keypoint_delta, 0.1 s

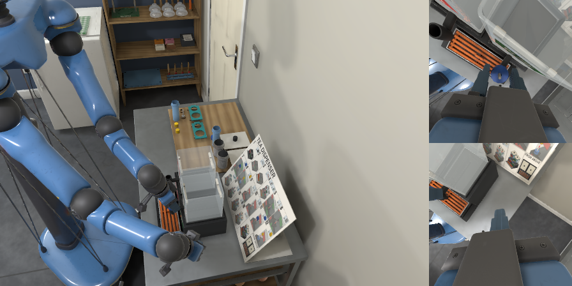R -26 994 537, 31 82 48, 84 0 -54, 0. L -130 1029 723, 25 95 19, 59 0 -80, 44. Base. Camera 1194, 2 70 72, 100 -3 0

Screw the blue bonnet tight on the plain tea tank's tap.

R500500500496500503504500498 L510499491483501541478501493 B500500500
